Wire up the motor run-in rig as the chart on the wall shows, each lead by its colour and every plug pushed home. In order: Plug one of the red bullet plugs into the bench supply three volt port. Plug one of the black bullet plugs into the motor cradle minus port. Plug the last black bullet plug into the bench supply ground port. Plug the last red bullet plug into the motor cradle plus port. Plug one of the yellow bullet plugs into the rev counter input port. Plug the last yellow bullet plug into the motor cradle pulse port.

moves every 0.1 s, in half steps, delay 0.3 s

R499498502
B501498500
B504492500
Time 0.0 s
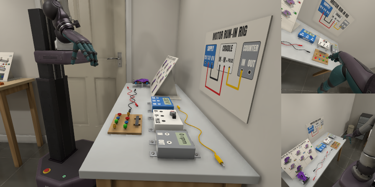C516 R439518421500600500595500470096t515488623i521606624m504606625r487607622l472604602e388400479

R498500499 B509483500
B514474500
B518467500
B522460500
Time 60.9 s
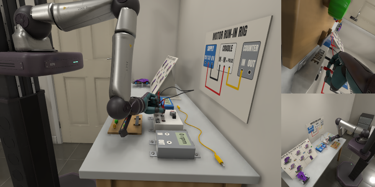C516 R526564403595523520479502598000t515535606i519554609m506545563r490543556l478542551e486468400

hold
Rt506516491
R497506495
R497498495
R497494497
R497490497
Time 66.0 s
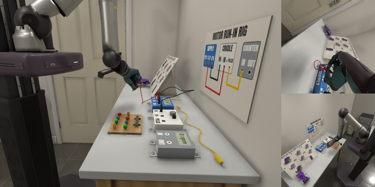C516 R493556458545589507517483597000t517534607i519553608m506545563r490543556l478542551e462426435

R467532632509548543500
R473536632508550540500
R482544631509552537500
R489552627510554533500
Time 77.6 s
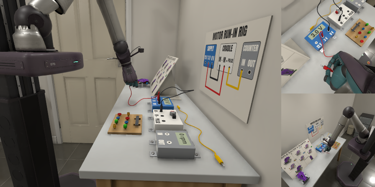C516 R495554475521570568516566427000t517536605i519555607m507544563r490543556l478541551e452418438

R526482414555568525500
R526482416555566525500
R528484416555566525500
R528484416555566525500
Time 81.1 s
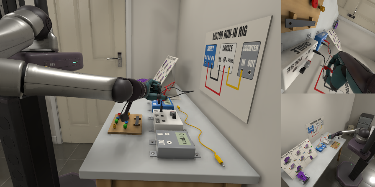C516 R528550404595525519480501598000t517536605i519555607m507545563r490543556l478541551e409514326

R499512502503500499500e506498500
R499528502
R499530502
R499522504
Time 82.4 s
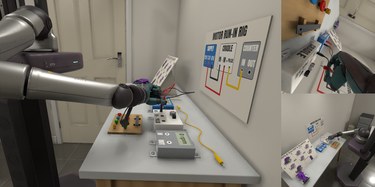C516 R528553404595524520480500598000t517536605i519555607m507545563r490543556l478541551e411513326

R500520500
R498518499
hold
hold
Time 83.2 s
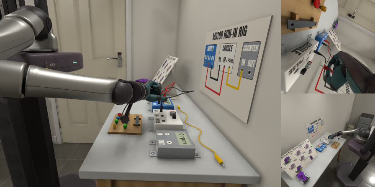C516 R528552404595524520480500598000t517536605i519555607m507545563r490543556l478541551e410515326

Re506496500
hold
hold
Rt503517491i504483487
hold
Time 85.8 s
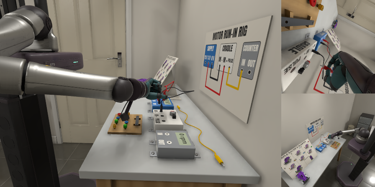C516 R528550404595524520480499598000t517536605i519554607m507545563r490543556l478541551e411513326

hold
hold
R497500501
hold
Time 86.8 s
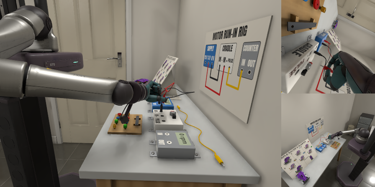C516 R528548404595525520480499598000t517536605i519554607m507545563r490543556l478541551e410512325

R500500500
R498502499503500499500
hold
R497500501
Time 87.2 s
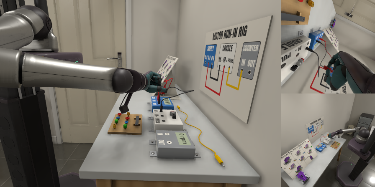C516 R528543404595525520480499598000t517536605i519554607m507545563r490543556l478541551e410511325

hold
hold
R494498513488488498500e511494499
R488498523476476496500e527478496
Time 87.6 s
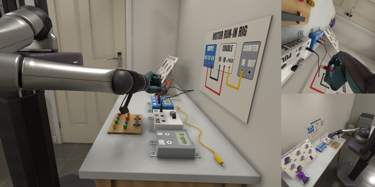C516 R528543404595525520480498598000t517536605i519554607m507545563r490543556l478541551e409513325

R482498541460460493500e552442488
R476500553450448492500e576412487
R473498563443438487500e593394493
R472500566440434484500e602388504
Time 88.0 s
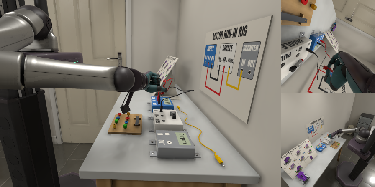C516 R526543408593526528469509595000t517536605i519554607m507545563r490543556l478541551e412509325

R471502568439430480500
R473504569442428477500
R473506569446428474500
R474506567448426472500
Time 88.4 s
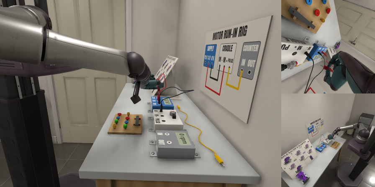C516 R521544419580531551440542568000t517536605i519554607m507545563r490543556l478541551e428492324

R474508567451426469500
R475510568454424466500e593426562
R475510570457424465500e587430567
R475510570457424465500
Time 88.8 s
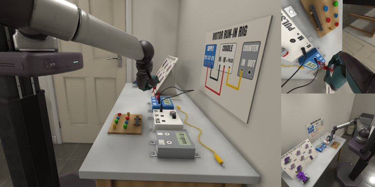C516 R516545432559539570430568522000t517536605i519554607m507545563r490543556l478541551e445479331

R475510570459422463500
R475512570464422463500
R475514570466420461500
R475514570468420462500
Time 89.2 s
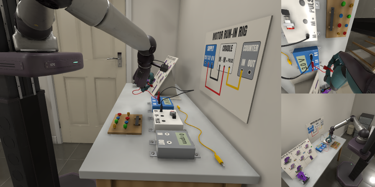C516 R511548444534548581447581474000t517536605i519554607m507545563r490543556l478541551e459468343

R477514570471420461500
R477516570473420460500
R474518572475418460500
R474516573475418460500
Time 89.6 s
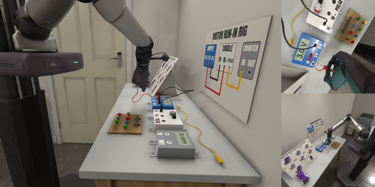C516 R506551456507559581485580442000t517536605i519554607m507545563r490543556l478541551e470463357

R472518573477418461500
R472518573480418460500
R472520573482416460500
R471522575482416460500
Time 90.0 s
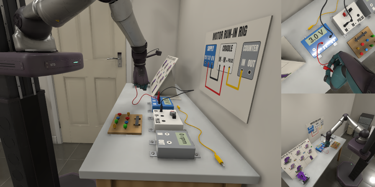C516 R501554468485571569534569436000t517536605i519554607m507545563r490543556l478541551e478460372

R469524574483416461500e524502592
R469524574483416461500e520504585
R467524573485416461500
R467526575486416460500
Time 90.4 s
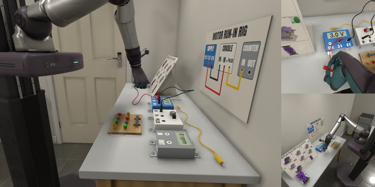C516 R496559479473582550575551457000t517536605i519554607m507545563r490543556l478541551e482458388

R466528577486416460500
R465530575486416460500
R465534575488416460500e504518583
R463538574490418461500e503530581
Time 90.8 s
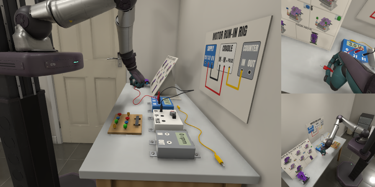C516 R491564491473592528596529497000t517536605i519554607m507545563r490543556l478541551e485459402

R464552570489422463500e502540577
R467566561492430466500
R476572541496452475500
R487566521498474487500
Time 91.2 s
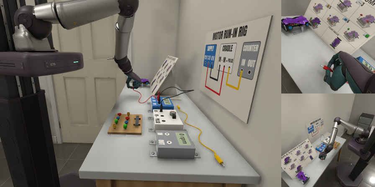C516 R486571504485598511590509542000t517536605i519554607m507545563r490543556l478541551e485462416

R494544506
R498524499
hold
hold
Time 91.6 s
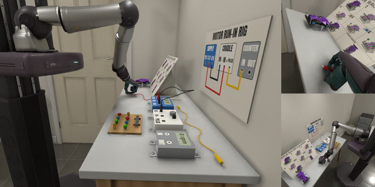C516 R484582509494600506579501561000t517536605i519554607m507545563r490543556l478541551e485471424

hold
R498498499500500500500
hold
hold
hold
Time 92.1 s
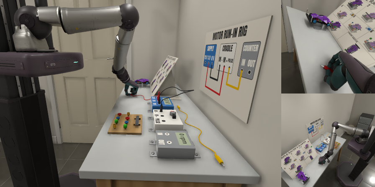C516 R484583509495600507579500561000t517536605i519554607m507545563r490543556l478541551e485472424

R496500499t502511495i502489493
R496502499t500502499i500498499
Rt500498500i500501500
Rt500496501i499503500
Rt500492500i499509500m500499502r500499501l500499501
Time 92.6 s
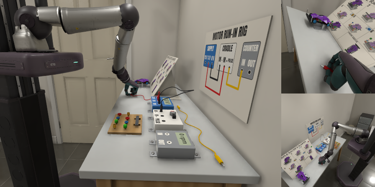C516 R484583509494600506579500561000t517536605i520555607m507545563r490543556l478541551e485472424

R499498497t500491501i498511501m500499505r500499502l501498503
R499482496t500491502i498511501m500500506r500498506l500498505
R503464491i498508501m500500506r500499504
R511442478504500501500t501501501i500502501m500500505l500500502
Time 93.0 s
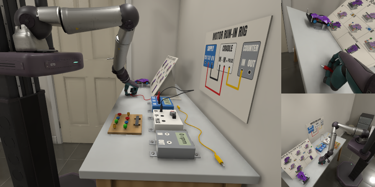C516 R484583509494600506579500561008t517530605i519560606m507545564r490542556l478541551e485472424

R517434468505500504500t500504499i500498500m500499505r500500502l501500502
R520456465t500504499i500497500e501462448
R516486472503500503500r500500502e503494465
R508506482i500499500r500500502l500500502
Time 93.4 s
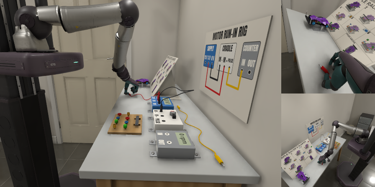C516 R485577507494600507579500561017t517525607i517569608m507544572r490541561l478539556e485465420

Ri500499500r500500502
Rr500500502l500500502
R499500497
Rr500499501
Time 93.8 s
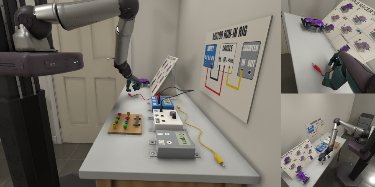C516 R488574503492599509579501561012t517528606i517567608m507544574r490541564l479539558e486464415

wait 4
R497498497
hold
hold
hold
R492504504500508500500
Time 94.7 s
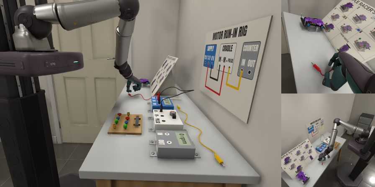C516 R488575502492599509579501561012t517528606i517566608m507544574r490540566l479539560e486464414

R487508508500514500500
R477516518500524500500
R472522522501530498500
R471530524501530498500
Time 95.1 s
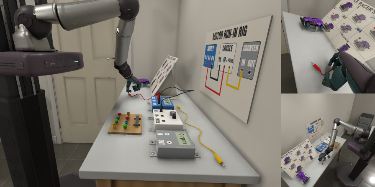C516 R487575503492599509581501558012t517528606i517566608m507544574r490540566l479539560e486465415

R476534522501526498500
R483532513
R489528507500508500500
hold
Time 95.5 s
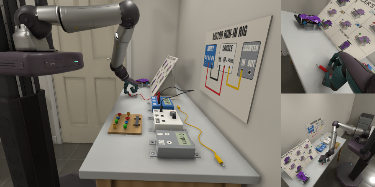C516 R483580507494599511590500544012t517528606i517566608m507544574r490540566l479539560e486472423

hold
R498504499
hold
Rt501500501
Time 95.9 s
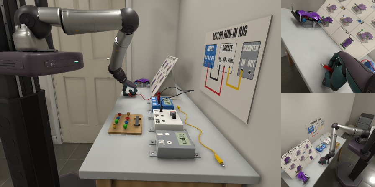C516 R482583508495599511591500541012t517528606i517566607m507544574r490540566l479539560e486475425

Ri500500501
hold
R498502499t500504501i500496501
R498500499
Rt500504500i500495500
Rt501503500i501495500
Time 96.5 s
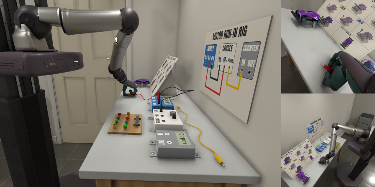C516 R482583508495599511591500541012t517528606i517566607m507544574r490540566l479539560e486475425

Ri501495500
Rt500498500i500495500
Rt500496500i500495500
Ri501495500
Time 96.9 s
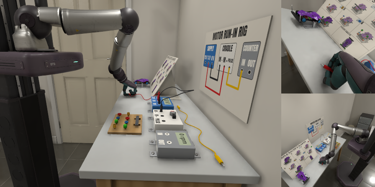C516 R482583508495599511591500541004t517533606i518560608m507544574r490540566l479539560e485475425

Ri501496500
Rt500501500i500501500
Rt501508497i501495496m500500499r500500499l500500499
Rt501515494i502488492m500500497r500500497l501500497
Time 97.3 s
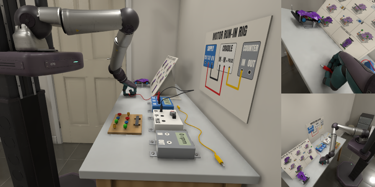C516 R482583508495599511591500541004t518529606i519554608m507544574r490540566l479539560e486475425

Rt502518491i503484489
Ri503484489m500500497r500500497l501501497
R498496499t502517491i503482488m500500497r500500497l501500497
R498492499m500500497r500500497l500500498
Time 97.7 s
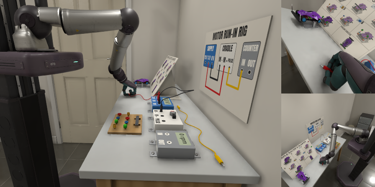C516 R482583508495599511591500541000t518534605i520554607m507544572r490540564l479539558e486475425

R498484499i504481488m500500497r500500497l500500498e500496494
R498474499i504481487m500500497r500500497l500500498
R499460497
R499444497i504481486m500500497r500501498l500501498
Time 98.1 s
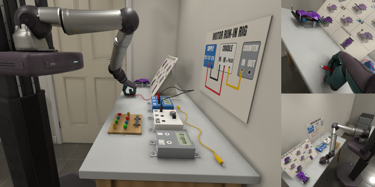C516 R482583508495599511591500541000t517535605i519554608m507544568r490540560l479539555e485475425

R498440499t502512493i504484489m500500497
R496442499t501508496i502488492m500500497r499501498l500501498
R496454499t501505498i502490494m500501498r499501499l500501499
R498468499
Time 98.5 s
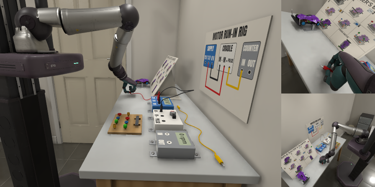C516 R482576508495599511591500541000t517535605i519554608m507544565r491540557l479540552e485469423

Rt501506497r500502500l500501500
R498492499
hold
hold
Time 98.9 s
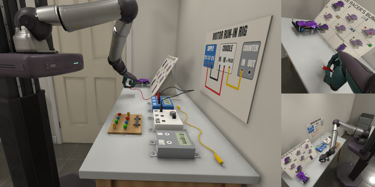C516 R482569508495599511591500541000t518534606i519554609m507545562r490541556l478541551e484464422

hold
R504488480495498490500
R511478460489494477500
R521462429479488461500
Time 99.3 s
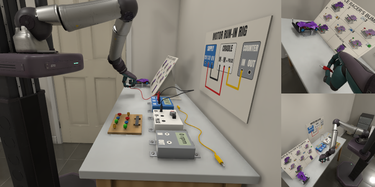C516 R482568508495599511591500541000t518534606i519554609m507545562r490543556l478542551e484463422

R528454408471484448500
R534448391466480438500e479436499
R537450382463478433500t501508496i502488491e480446502
R539454376462478430500t501510495i503486490e484460505
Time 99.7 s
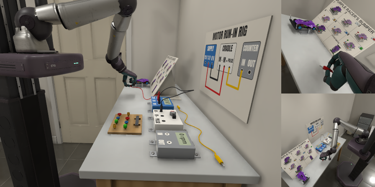C516 R486563498513599501588488547000t518534606i519554609m507545562r490543556l478542551e482455422

R540460372460478430500t502512493i503484488
R540464372461478428500t502514493i503483487
R543468371462476430500t502516491i504482485
R543470369464472437500i504481485
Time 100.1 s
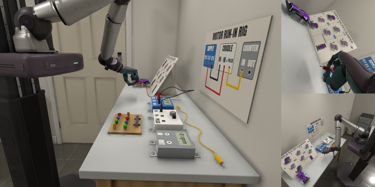C516 R495555477551585485572468562000t517535606i519553608m507545562r490543556l478542551e479448422

R546474368465468446500t503516491
R547476364468462458500
R548478362470456469500e499480447
R548480360470454475500
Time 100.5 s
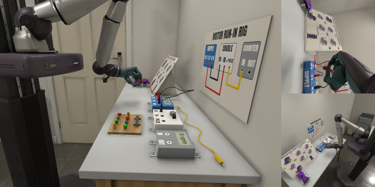C516 R504549455580556481547461579000t517535605i519553608m507545562r490543556l478542551e479447423

R549484358469452479500
R550488356469452479500
R549494358468452481500
R550506363470454482500
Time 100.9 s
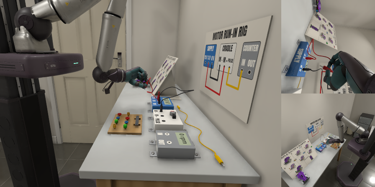C516 R513545432592539495518470594000t518535605i519553608m507545562r490543556l478542551e478444414

R550518375472458484500
R543528409481468487500
R535534446488480492500
R520528477
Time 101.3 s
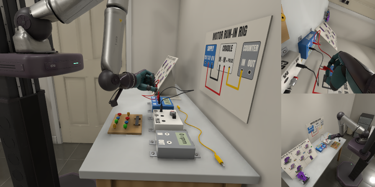C516 R522545410595529515489487598000t518535605i519553608m507545562r490543556l478542551e480448405

R511516493
hold
hold
hold
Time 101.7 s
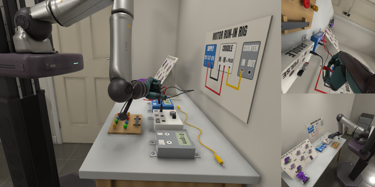C516 R527550404594527522480493598000t518535605i519553608m507545562r490543556l478542551e483454401

R498510499498500499500
R500522500
R501536503497500497500
R502546501
R501548503497500497500
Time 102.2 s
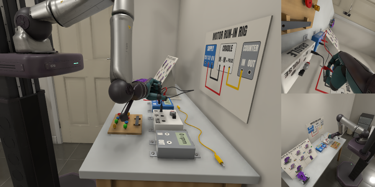C516 R528551404594527521480493598000t518535605i519553608m507545562r490543556l478542551e483456401

R502546501497500497500
R500536500
R498528499
R498520499
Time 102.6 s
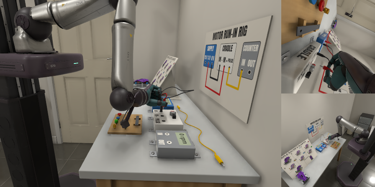C516 R528558404594526521479495598000t518535605i519553608m507545562r490543556l478542551e485463400

R498516499
R495512496
R492510493
R492510493
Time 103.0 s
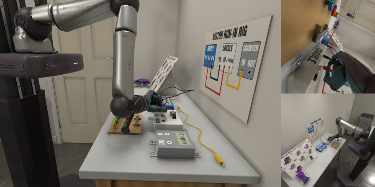C516 R529563404595525521480496598000t518535605i519553608m507545562r490543556l478542551e486467399

hold
Rt504515492i505481484
hold
hold
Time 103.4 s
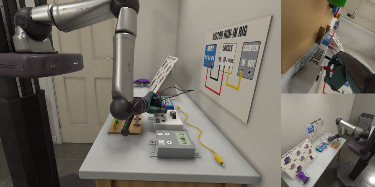C516 R528564404595525521479496598000t516535605i519553608m507545562r490543556l478542551e486468399

R495502496
R495496496
R495494496
R497494497
